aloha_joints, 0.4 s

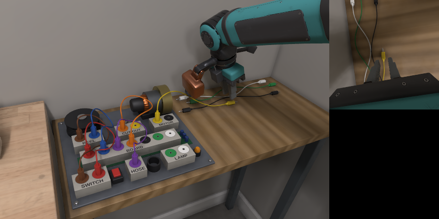R joints -12 5 107 -23 67 -87, 700 56 48, 11 -35 -93, -95 -31 0, 24. Camera 52 408 461, 80 -18 -57, -18 -98 5
[-0.216, 0.094, 1.861, -0.410, 1.177, -1.513, 0.21]

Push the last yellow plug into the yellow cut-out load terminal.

[-0.224, 0.143, 1.882, -0.504, 1.181, -1.325, 0.21]
